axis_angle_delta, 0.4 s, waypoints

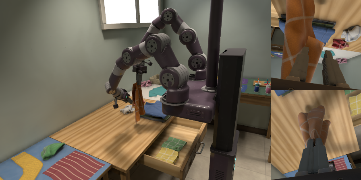R 432 -91 1129, 7 12 -99, -97 25 -3, 3. L 478 -18 1009, -1 -73 -68, 100 -3 1, 29. Base. Camera -225 917 1485, 53 -78 -32, -84 -54 -7

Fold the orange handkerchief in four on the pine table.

right position: 0.0 0.0 0.0; gripper: 0.0
base: 0.0 0.0 0.0
